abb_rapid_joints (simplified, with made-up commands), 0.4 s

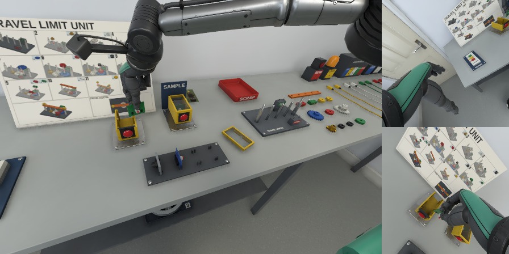R joints 139 30 -118 99 89 -56 59, 587 -45 124, -6 -1 -100, 98 21 -6, 0, tips 15 40 124, 24 52 125, 7 53 125, -10 42 56, -22 42 51. L joints -57 69 131 119 108 -107 13, 287 443 316, 0 0 -100, -100 0 0, 96, tips 15 12 123, 21 -106 124, 4 -106 125, -13 -107 122, -28 -104 102. Torso joints 146. Base. Head -21 28. Camera 197 -33 389, 67 -32 -67, -35 -93 9
T_ROB_R: MoveAbsJ [138.6,29.5,-118.4,99.5,88.5,-56.1,59.3], v10, fine, tool0;
T_ROB_R: g_MoveTo 0.0;
T_ROB_R: Set_thumb [15.1,39.9,124.2];
T_ROB_R: Set_index [23.6,52.4,125.3];
T_ROB_R: Set_middle [6.6,52.6,124.9];
T_ROB_R: Set_ring [-10.0,42.4,56.0];
T_ROB_R: Set_little [-21.9,41.8,50.8];
T_ROB_L: MoveAbsJ [-57.0,68.6,130.9,119.5,107.9,-106.5,13.0], v10, fine, tool0;
T_ROB_L: g_MoveTo 96.0;
T_ROB_L: Set_thumb [15.0,12.0,123.1];
T_ROB_L: Set_index [21.1,-105.7,124.2];
T_ROB_L: Set_middle [4.0,-106.2,125.3];
T_ROB_L: Set_ring [-12.6,-106.9,121.5];
T_ROB_L: Set_little [-28.2,-104.4,102.2];
Set_torso [146.0];
Set_base [0.0,0.0,0.0];
Set_head [-21.2,28.4];

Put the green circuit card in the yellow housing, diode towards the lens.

T_ROB_R: MoveAbsJ [136.4,17.5,-119.4,89.7,87.1,-61.2,75.0], v150, fine, tool0;
T_ROB_R: Set_thumb [16.1,50.4,120.9];
T_ROB_R: Set_index [22.3,47.6,123.5];
T_ROB_R: Set_middle [6.1,47.9,122.5];
T_ROB_R: Set_ring [-10.5,41.9,56.1];
T_ROB_R: Set_little [-21.5,41.8,50.7];
T_ROB_L: MoveAbsJ [-57.0,68.5,130.8,119.6,107.9,-106.4,13.0], v10, fine, tool0;
Set_torso [146.8];
Set_base [0.0,0.1,0.0];
Set_head [-21.1,28.4];
